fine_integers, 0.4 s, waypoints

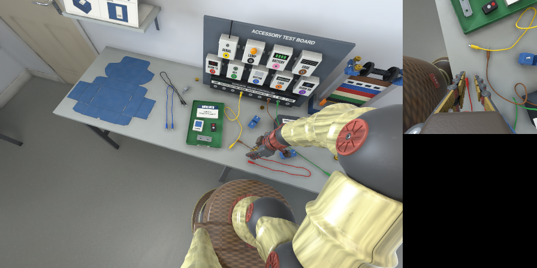R 332 -45 98, 9 18 -98, 91 -42 0, 22. Base. Camera 34 194 914, 43 2 -90, 5 -100 0
33172,-4524,9762,-25438,-16336,-2601,2246,0,0,0

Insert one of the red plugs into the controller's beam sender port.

31513,-4781,8589,-24707,-17257,-2398,2244,33,14,3
